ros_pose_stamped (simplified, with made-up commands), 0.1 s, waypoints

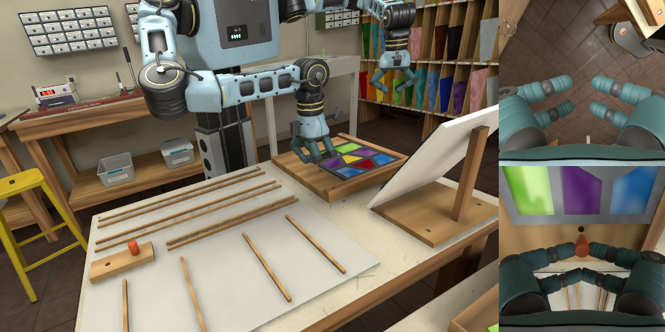R 406 -70 894, 0 0 -100, 97 -25 0, 8, tips 19 -12 107, 19 12 107, -19 4 107, -19 -5 106. L 397 332 979, 0 0 -100, -86 -51 0, 20, tips 19 18 109, 19 -18 109, -19 -18 109, -19 18 109. Base. Camera 818 -554 1211, -74 52 -43, 62 77 -13
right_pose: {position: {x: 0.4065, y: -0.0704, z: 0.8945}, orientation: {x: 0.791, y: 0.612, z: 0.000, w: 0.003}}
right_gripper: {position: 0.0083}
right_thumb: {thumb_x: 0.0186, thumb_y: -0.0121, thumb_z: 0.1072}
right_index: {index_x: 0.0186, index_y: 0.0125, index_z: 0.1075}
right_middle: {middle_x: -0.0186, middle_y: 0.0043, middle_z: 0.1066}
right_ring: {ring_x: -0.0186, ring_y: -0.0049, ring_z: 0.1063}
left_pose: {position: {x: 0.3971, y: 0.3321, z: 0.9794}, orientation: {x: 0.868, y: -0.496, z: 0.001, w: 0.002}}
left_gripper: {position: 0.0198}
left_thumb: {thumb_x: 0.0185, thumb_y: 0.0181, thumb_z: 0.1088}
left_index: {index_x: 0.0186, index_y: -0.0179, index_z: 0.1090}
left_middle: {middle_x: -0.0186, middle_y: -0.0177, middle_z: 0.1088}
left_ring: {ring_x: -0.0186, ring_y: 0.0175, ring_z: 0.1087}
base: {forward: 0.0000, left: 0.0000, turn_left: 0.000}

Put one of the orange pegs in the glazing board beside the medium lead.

right_pose: {position: {x: 0.4081, y: -0.0623, z: 0.8831}, orientation: {x: 0.791, y: 0.612, z: 0.000, w: 0.002}}
right_gripper: {position: 0.0000}
right_thumb: {thumb_x: 0.0186, thumb_y: 0.0012, thumb_z: 0.0979}
right_index: {index_x: 0.0186, index_y: -0.0074, index_z: 0.0882}
right_middle: {middle_x: -0.0186, middle_y: -0.0137, middle_z: 0.0872}
right_ring: {ring_x: -0.0186, ring_y: 0.0130, ring_z: 0.0883}
left_pose: {position: {x: 0.3973, y: 0.3314, z: 0.9796}, orientation: {x: 0.869, y: -0.494, z: 0.001, w: 0.002}}
left_gripper: {position: 0.0206}
left_thumb: {thumb_x: 0.0185, thumb_y: 0.0180, thumb_z: 0.1088}
left_index: {index_x: 0.0186, index_y: -0.0180, index_z: 0.1089}
left_middle: {middle_x: -0.0186, middle_y: -0.0177, middle_z: 0.1087}
left_ring: {ring_x: -0.0186, ring_y: 0.0176, ring_z: 0.1086}
base: {forward: -0.0001, left: 0.0001, turn_left: 0.000}
